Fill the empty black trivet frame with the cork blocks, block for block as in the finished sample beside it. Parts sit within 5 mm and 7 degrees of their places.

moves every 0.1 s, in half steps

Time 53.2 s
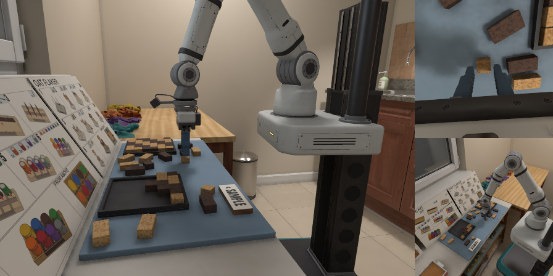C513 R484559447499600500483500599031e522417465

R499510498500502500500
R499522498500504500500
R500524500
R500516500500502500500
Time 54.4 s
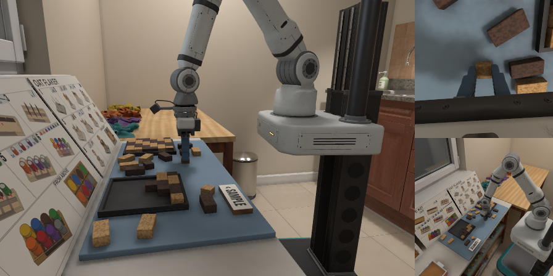C513 R484564447500600500485500599024e519420463

R500460500
R498446492
R490454476
R479468452502498499500
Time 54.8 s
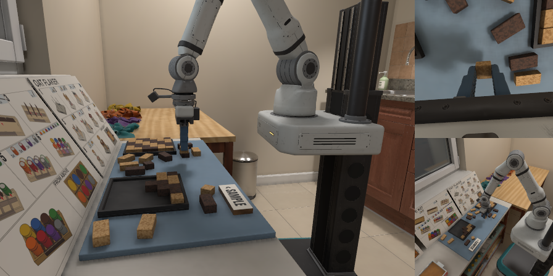C513 R483554444499600500485500599024e525415465

R467480429
R462488413500496500500
R461494407
R460500405
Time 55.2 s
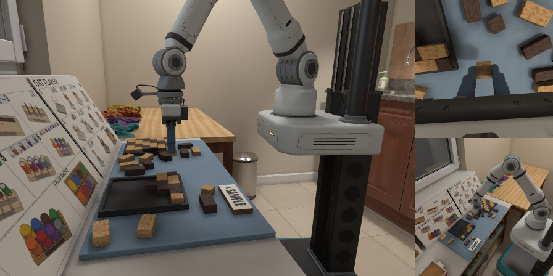C513 R475552427500600501483499599024e524418457

R458502406498498501500
R461506411498496501500
R467510424500496500500
R476516444
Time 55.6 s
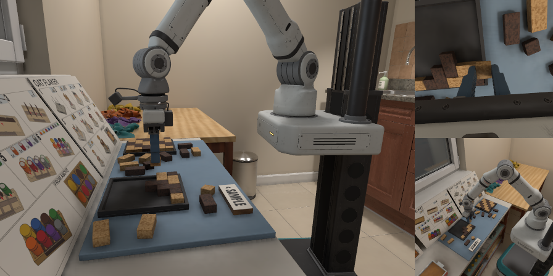C513 R468554410500600501481499598024e520426448

R485520463498498501500
R492518482498498501500
R496510493
hold
